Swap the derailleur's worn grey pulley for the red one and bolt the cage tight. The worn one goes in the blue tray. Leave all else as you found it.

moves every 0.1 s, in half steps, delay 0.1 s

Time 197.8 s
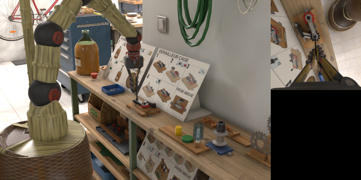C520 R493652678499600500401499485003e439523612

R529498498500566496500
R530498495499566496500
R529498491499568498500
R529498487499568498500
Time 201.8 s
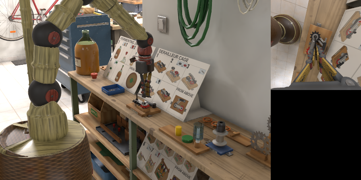C520 R506652657499600500562501579003e442521602

Re508492510
R499500496
hold
hold
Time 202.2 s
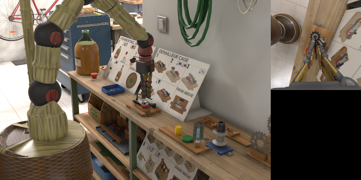C520 R506653657499600500561501579023e442521602

hold
hold
hold
R499498498503500501500
R499500498504500505500
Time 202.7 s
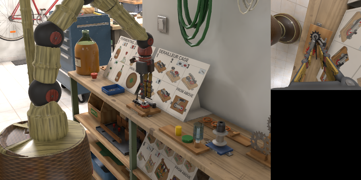C520 R506653657500600500561500579024e442521602

R500502496508500510500
R500502494511500511500
R500502494511502511500
R499500496507502508500
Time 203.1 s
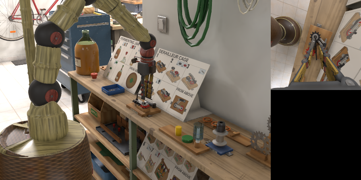C520 R506654657493600505561500579024e445521601

R499500498504500505500
R499498498
hold
R499496498500500500476
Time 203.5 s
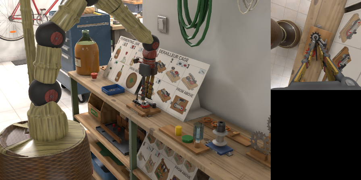C520 R506654657490599508562500579024e446522601

hold
hold
hold
hold
hold
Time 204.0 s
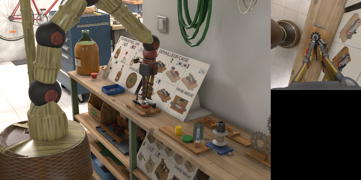C520 R506654657490599508562500579011e446522601

hold
hold
hold
hold
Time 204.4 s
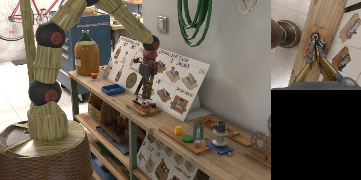C520 R506654657490599508562500579004e446522601

hold
R496494500495500493500
R494490500491500488500
R494488500488500485500
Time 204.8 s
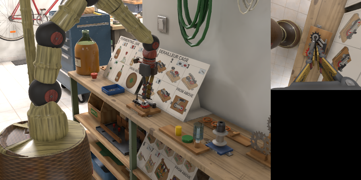C520 R506654657493600506562500579003e444521601

R494490502491500486500
R496492500
R497494499499500496500
hold
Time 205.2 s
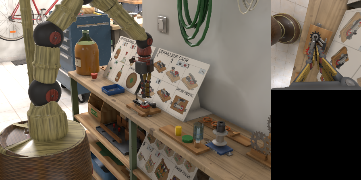C520 R505652657501600500562500579003e441520602

hold
hold
R499492498
R499488498
R499486498
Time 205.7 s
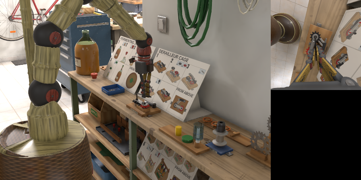C520 R505652657501600500562500579003e441520602

R499488498500498500500
R501488502500488500500
R504486505500476500500
R510488509498458501500
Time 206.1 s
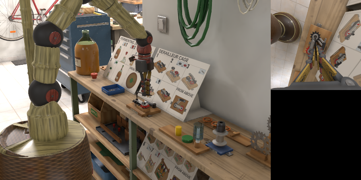C520 R506650658501600500555499583003e441520602

R514490514498440501500
R515492522500420500500
R510492528500404500500
R502492529500394500500
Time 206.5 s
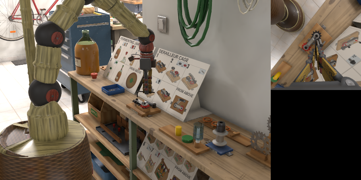C520 R509649662501600500507500600003e443521604

R496494529500390500500
R488492526500390500500
R482492520500390500500
R473494512501388502500
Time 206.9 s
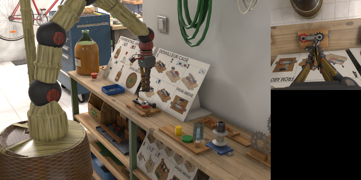C520 R507648668501600500436500577003e442522607

R468496506501388502500
R463496499500388500500
R460494491500388500500
R456494480498388501500
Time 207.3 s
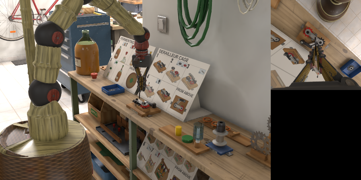C520 R500648669500600501400500510003e439520605

R457496471499388503500
R460498461499388503500
R467498457501388502500
R471498451500392500500
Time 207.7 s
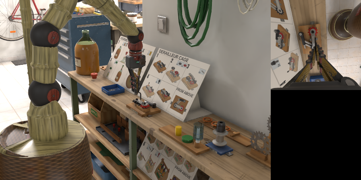C520 R493648662499600501422500437003e434517600

R477498449500396500500
R484498451498408501500
R491500459498424501500
R495504470498446501500e500494496
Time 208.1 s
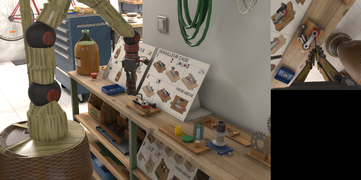C520 R489648653499600500475500403003e430515595

R498506477500462500500
R500502487500480500500
hold
hold
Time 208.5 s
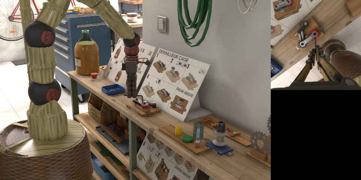C520 R489649650499600500492500400003e430514594

R497496499499500498500
hold
hold
hold
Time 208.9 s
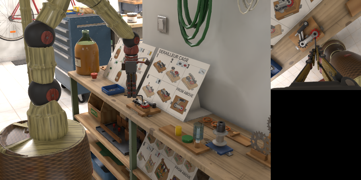C520 R489649650500600500492500400003e430514594

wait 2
R501498497
R506500498500498500500
R510500498
R510500498
R510500498502498499500
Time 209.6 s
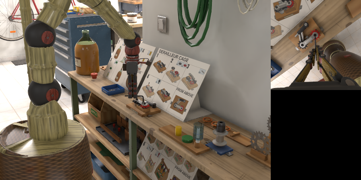C520 R491650650499600499493499400003e431515595

R507500497
hold
R501498497
R499500498
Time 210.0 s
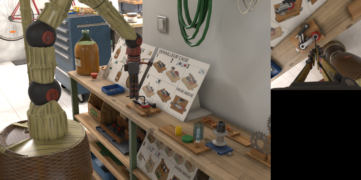C520 R492651650499600500494500400003e432515595

hold
R497500499
R497500499
R499502496
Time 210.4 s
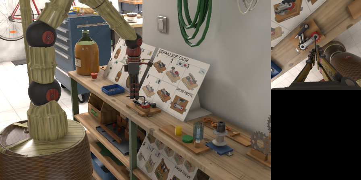C520 R492651650500600500494500400003e432515595

hold
hold
hold
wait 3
R500496504500512500500
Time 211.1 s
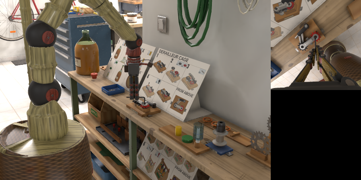C520 R492652650500600500494500400003e433515595

R500496511500526500500
R503496518500544500500
R505498524500560500500
R513498529502578499500
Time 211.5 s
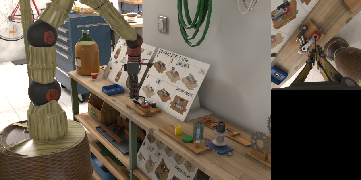C520 R493652653499600500467499406003e434516598

R521498533502592499500
R529496532502600499500
R534498528502604499500
R537498520503604497500
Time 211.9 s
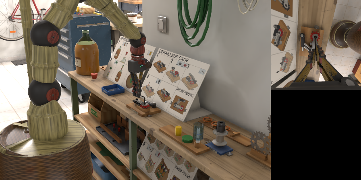C520 R498652660498600499415498447003e439519603

R541498513503602497500
R542496504503602497500
R544498497501602497500
R543498488501602497500
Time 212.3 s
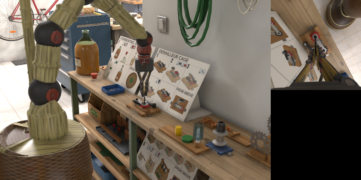C520 R507652662499600500401499515003e443521605

R540498481501602497500
R535498474501602497500
R531498467501604497500
R524498461499604498500
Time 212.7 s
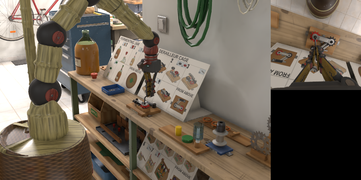C520 R515652658500600501435499576003e447522603

R518498457499602498500
R511498455499602498500
R503498452499602498500
R495498453500602500500
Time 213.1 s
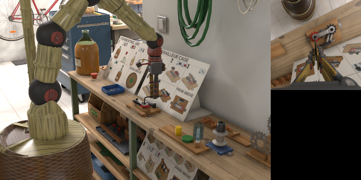C520 R518652649501600501501499600003e447521600

R487498454500602500500
R480498456500604500500
R473498461498604501500
R467498468498602501500
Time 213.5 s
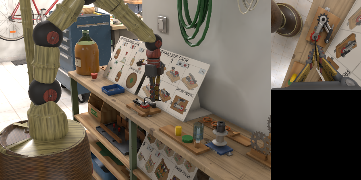C520 R515652641501600501566499575003e444519595

R461498474498602501500
R456498480500602500500
R455500487501600502500
R459500494501588502500
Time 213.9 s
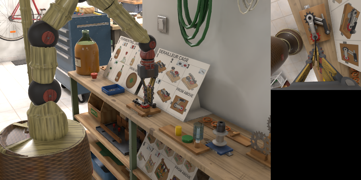C520 R507652636501600500599499514003e438517592

R466498500501574502500
R475498503501554502500
R482498503500536500500
R490498502500518500500
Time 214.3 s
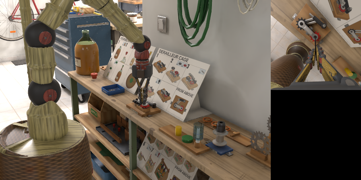C520 R502652637500600500596500473003e435516591

hold
hold
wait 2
R504498499500488500500
R507498497500478500500
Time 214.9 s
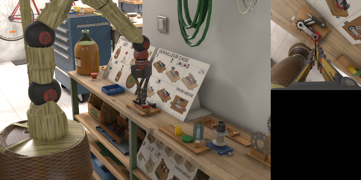C520 R501652637500600500595499470003e435516591

R507494497500480500500
R503488497
R499486498500498500500
R499488498500498500500
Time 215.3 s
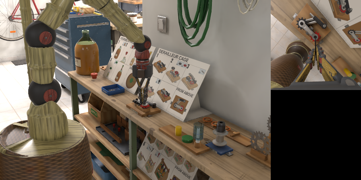C520 R503651637500600499598500480003e435515591

R503492497500488500500
R509494497500476500500
R518496497500458500500
R525498499500440500500
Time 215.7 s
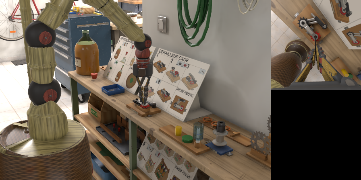C520 R504650636500600499600500491003e436516591

R534498505500420500500
R538498509500406500500
R539496518500396500500
R533496526500392500500
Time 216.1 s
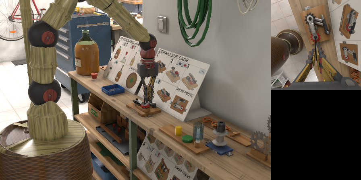C520 R511650638500600500589500546003e441518593

R528496534499390498500
R521496539499390498500
R513496542500388500500
R504496545500388500500
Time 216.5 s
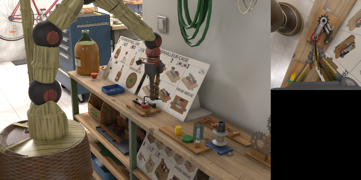C520 R517650645501600500532500595003e445520598

R495496544500390500500
R486496544500390500500
R477496541501388502500
R469498537501388502500
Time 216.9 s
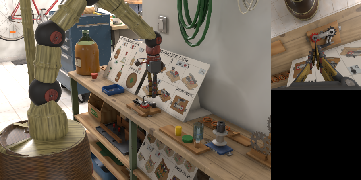C520 R515650655501600500457500590003e446522602

R460498530500390500500
R455496523500390500500
R450496514500390500500
R450496508501390502500
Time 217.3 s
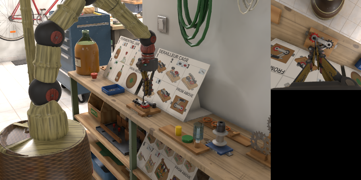C520 R508650661501600500406501535003e442521603

R448496498499390503500
R451496488498388501500
R451496478500388500500
R455496470501390502500
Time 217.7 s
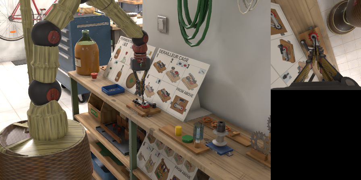C520 R498650660500600500408500460003e436518601

R463496463499390503500
R469496458498390501500
R479498455498392501500
R485496454498396501500
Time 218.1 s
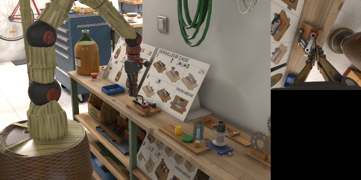C520 R491650653500600500461500408003e431515595

R494496460498410501500
R498496467500426500500
R502496476500446500500
R501498480498462501500
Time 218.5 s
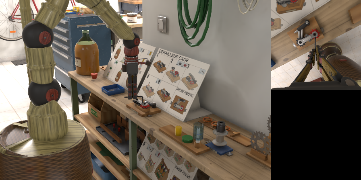C520 R490650646500600500519500402003e429514592

R500498489498480501500
hold
hold
hold
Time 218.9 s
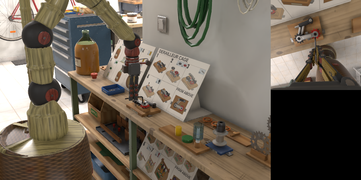C520 R490650644499600499531500405003e429514592

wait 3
R502496499
R506498500500498500500
R509498501
R509500501
R509500501
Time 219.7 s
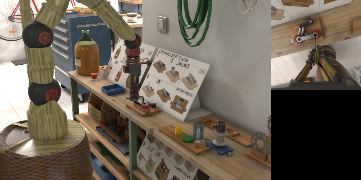C520 R492650645499600499532500405003e431515592

hold
R502498499
R499498498
R499500498
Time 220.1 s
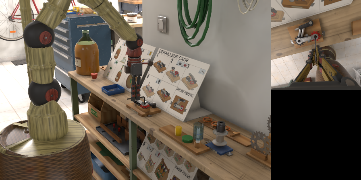C520 R493651645499600499532499405003e432515593

R499500498
R499500498
R499500498
R499500498
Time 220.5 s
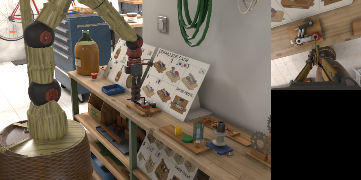C520 R493652645499600499532499405003e432515593

Re507494506
hold
hold
hold
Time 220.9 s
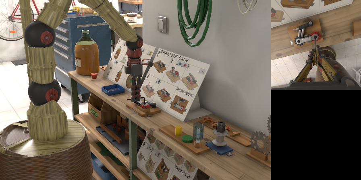C520 R493652645499600499532499405003e432515593

hold
R497498503502510499500
R495498508502524499500
R494498517500544500500
R495498525500560500500
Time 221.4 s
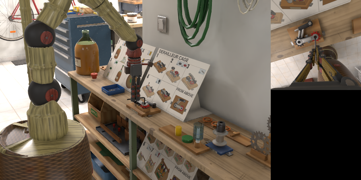C520 R493652646500600500522500402003e432515594

R500498534502580499500
R506498538502594499500
R513496540503600501500
R521498539502602499500
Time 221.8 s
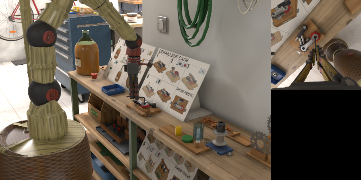C520 R493652653499600499465499406003e435517599

R528498534504602499500
R532498529503602497500
R537496520503602497500
R542498514503604497500
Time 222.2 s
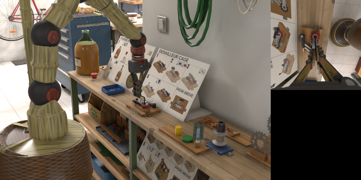C520 R499652660499600499413499451003e439520603

R543496506504604499500
R544498498501602497500
R543498488501602497500
R541498483501602497500
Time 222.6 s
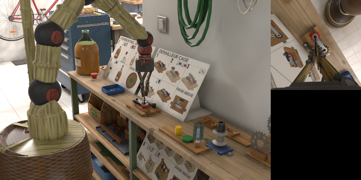C520 R508652662499600500402499521003e445522605

R537498473501602497500
R533498468499602498500
R527498462499602498500
R521498458499602498500
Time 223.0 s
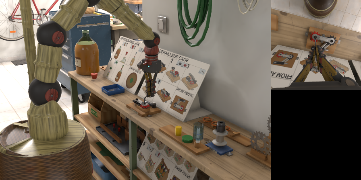C520 R515652657499600500439499580003e448523603

R510498453499604498500
R503498452499604498500
R495498453499602498500
R489500453498602501500
